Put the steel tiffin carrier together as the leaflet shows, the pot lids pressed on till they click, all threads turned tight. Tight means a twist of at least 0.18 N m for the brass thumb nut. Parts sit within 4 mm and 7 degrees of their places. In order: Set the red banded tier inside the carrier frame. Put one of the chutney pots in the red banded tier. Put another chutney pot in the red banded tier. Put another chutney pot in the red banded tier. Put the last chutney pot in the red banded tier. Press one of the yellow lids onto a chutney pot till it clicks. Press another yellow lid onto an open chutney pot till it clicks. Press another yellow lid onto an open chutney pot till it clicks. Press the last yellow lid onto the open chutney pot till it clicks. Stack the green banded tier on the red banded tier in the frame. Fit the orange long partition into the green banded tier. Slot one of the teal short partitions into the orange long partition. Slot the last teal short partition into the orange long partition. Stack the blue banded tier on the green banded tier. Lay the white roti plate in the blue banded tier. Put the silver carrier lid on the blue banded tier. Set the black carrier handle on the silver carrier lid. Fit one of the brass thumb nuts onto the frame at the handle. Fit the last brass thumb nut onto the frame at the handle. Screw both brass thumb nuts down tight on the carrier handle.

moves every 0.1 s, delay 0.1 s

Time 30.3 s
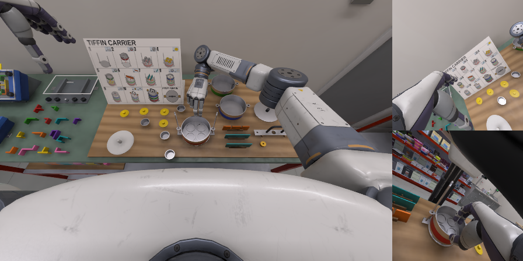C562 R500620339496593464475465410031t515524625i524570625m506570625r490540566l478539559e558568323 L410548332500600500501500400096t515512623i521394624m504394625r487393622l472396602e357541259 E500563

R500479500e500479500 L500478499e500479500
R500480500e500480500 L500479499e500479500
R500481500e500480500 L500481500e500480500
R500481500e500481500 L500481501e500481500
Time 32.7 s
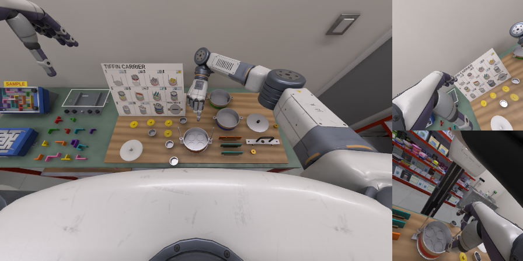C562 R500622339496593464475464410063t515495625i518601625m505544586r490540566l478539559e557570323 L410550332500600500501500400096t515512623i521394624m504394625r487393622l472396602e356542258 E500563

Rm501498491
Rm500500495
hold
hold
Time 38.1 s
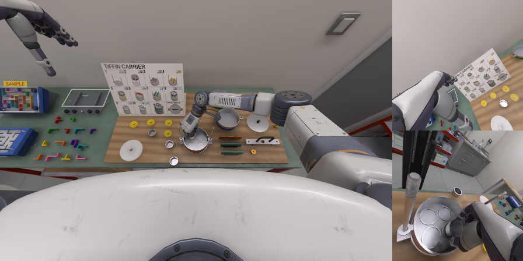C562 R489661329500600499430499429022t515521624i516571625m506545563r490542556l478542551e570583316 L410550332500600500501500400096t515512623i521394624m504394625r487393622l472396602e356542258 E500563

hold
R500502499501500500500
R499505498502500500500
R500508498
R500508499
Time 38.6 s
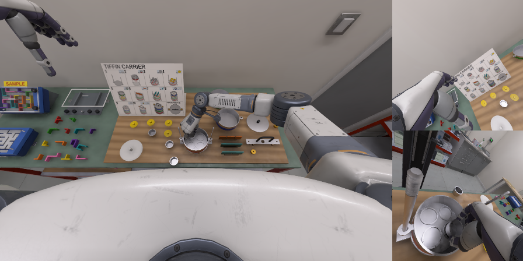C562 R488663329500600501430500428022t515521624i516571625m506545563r490542556l478542551e570584315 L410550332500600500501500400096t515512623i521394624m504394625r487393622l472396602e356542258 E500563

R500506500
hold
hold
Rt503521495r500501500
hold
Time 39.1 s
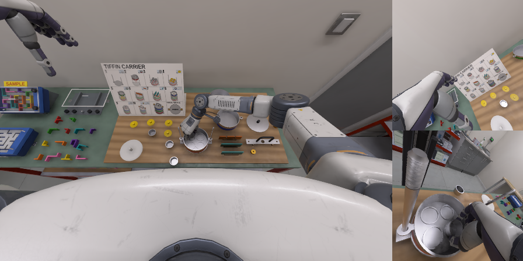C562 R488664329500600501430500429022t515521624i516571625m506545563r490542556l478542551e569585315 L410550332500600500501500400096t515512623i521394624m504394625r487393622l472396602e356542258 E500563

Rt501510498i500490498
R500499500t499500500i500499500r500499500
R500493500t499498500i500502500
R500484500t500496500i501504500
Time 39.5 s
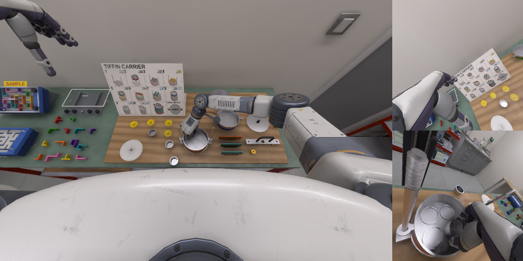C562 R488664329500600501430500429024t515520624i515572625m506545563r490543556l478542551e569585315 L410550332500600500501500400096t515512623i521394624m504394625r487393622l472396602e356542258 E500563

R500470501t500491500i500510500m500499503r500499502l500499501e509483506
R500456500t501491500i500510500m500499507l501498505e512475508
R500445499t500495500i499506500m500498507r500499506l500499504e514470509
R499441498500501500500m500500506r500499504l501498504e514470508
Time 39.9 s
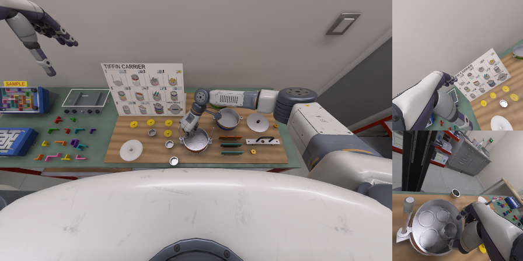C562 R488654329499600501430500429036t515512625i516581626m506544566r490541558l478540552e572579317 L410550332500600500501500400096t515512623i521394624m504394625r487393622l472396602e356542258 E500563

R496445494499503500500m500500504l501499504e512473506
R493454490497507500500m500501503r500500502l501500504e509478504
R489468483495511500500m500500502r500500502e507486502
R485480478494515500500r500500502e505492501
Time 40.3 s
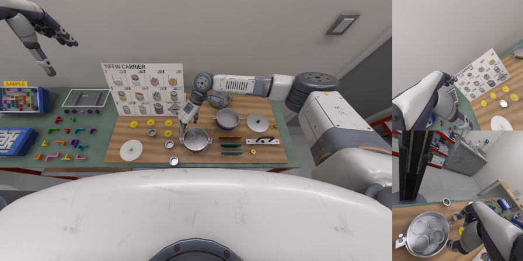C562 R487633327499600500427500432038t515510624i515583626m506543573r490540562l479539558e577569319 L410550332500600500501500400096t515512623i521394624m504394625r487393622l472396602e356542258 E500563

R482491473493518499500r500500502l500500501
R481501472493519499500r500500502
R481510471493520498500
R480516470493520498500
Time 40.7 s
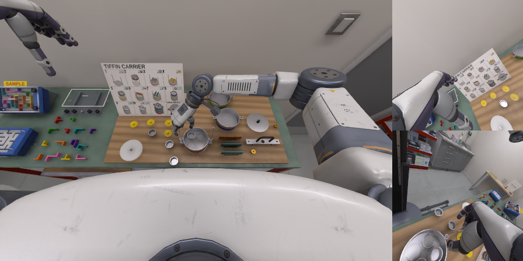C562 R481628317500600492414496449038t515510624i515583626m506543574r490540565l479539560e578567320 L410549332500600500501500400096t515512623i521394624m504394625r487393622l472396602e356542258 E500563

R481521470493519498500
R481526470493519497500
R481533471493520496500e484513500
R480539471493520496500e481517499
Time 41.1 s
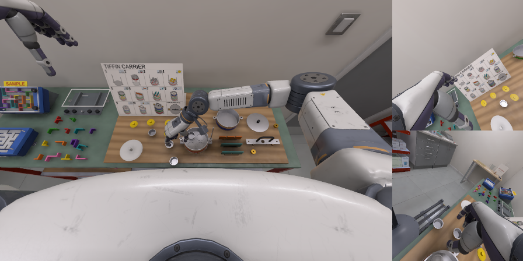C562 R473637304500598482403496477038t515510624i515583626m506543574r490540566l479539560e574572320 L410549332500600500501500400096t515512623i521394624m504394625r487393622l472396602e356542258 E500563

R483544475494517497500
R489546482496512498500
R494543490498507498500
R498536496
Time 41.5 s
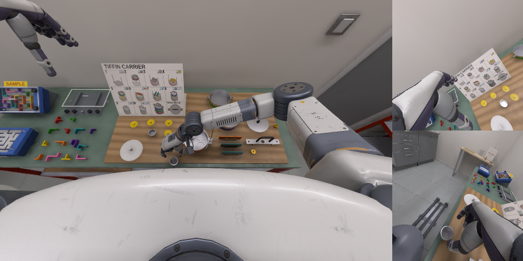C562 R467654295500597475400499497038t515510624i515583626m506543574r490540566l479539560e568582317 L410550332500600500501500400096t515512623i521394624m504394625r487393622l472396602e357542258 E500563

R500523499
R500511501
R500503501
hold
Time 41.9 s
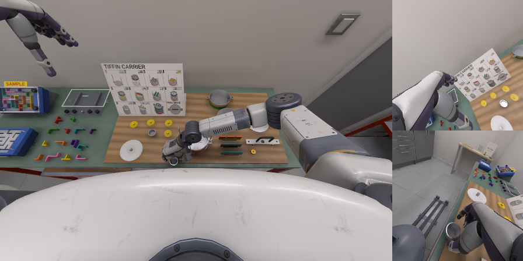C562 R466662294500597474400500499038t515510624i515583626m506543574r490540566l479539560e566586315 L410550332500600500501500400096t515512623i521394624m504394625r487393622l472396602e356542258 E500563

hold
R500505500t500505500i500495500
R500510499
R500514499i500495500
R500513499t500504500i500495500
